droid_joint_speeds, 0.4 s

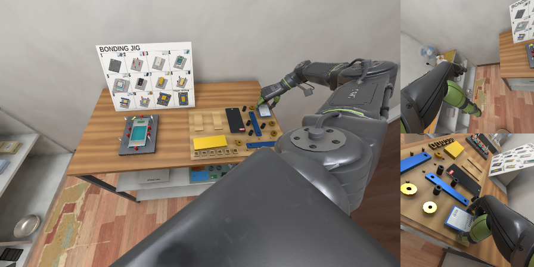R joints 56 85 -92 50 152 -73 -115, 305 -622 29, 0 1 -100, 53 85 1, 35, tips 15 12 124, 15 81 125, 6 44 71, -10 40 63, -21 39 57. L joints 126 70 -74 100 92 -105 31, 402 367 479, 0 0 -100, -100 0 0, 96, tips 15 12 123, 21 -106 124, 4 -106 125, -13 -107 122, -28 -104 102. Torso joints 425. Base. Head -37 56. Camera 78 -44 581, 45 -33 -83, -60 -80 0

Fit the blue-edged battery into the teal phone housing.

[0.12, 0.28, 0.18, 0.93, -0.36, 0.46, 0.57, 0.79, 0.000, 0.000, 0.000, 0.001, -0.003, 0.000, 0.000, 0.000, -0.007, 0.000, 0.000, -0.006, 0.001, 0.002, -0.006, 0.00, 0.00, 0.00, 0.00, 0.00, 0.00, 0.00, 0.00, 0.000, 0.000, 0.000, 0.000, 0.000, 0.000, 0.000, 0.000, 0.000, 0.000, 0.000, 0.000, 0.000, 0.000, 0.000, 0.000, 0.000, 0.000, 0.000, 0.00, 0.00]
